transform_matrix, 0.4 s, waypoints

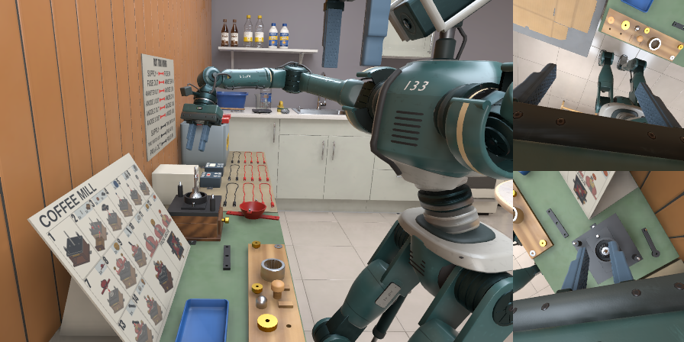R 540 -312 1022, 21 40 -89, 88 -47 0, 28. L 350 261 1248, 0 0 -100, 0 -100 0, 110. Base. Camera 533 688 1224, -16 -95 -26, -99 16 3
right matrix: 0.418 0.884 0.211 0.540 0.788 -0.468 0.400 -0.312 0.452 -0.001 -0.892 1.022; gripper: 0.028
left matrix: 1.000 0.001 0.000 0.350 0.001 -1.000 0.000 0.261 0.000 0.000 -1.000 1.248; gripper: 0.110
base: 0.000 0.000 0.000

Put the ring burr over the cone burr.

right matrix: 0.410 0.888 0.208 0.509 0.791 -0.460 0.403 -0.258 0.454 -0.001 -0.891 1.029; gripper: 0.038
left matrix: 1.000 0.000 0.000 0.350 0.000 -1.000 0.000 0.261 0.000 0.000 -1.000 1.248
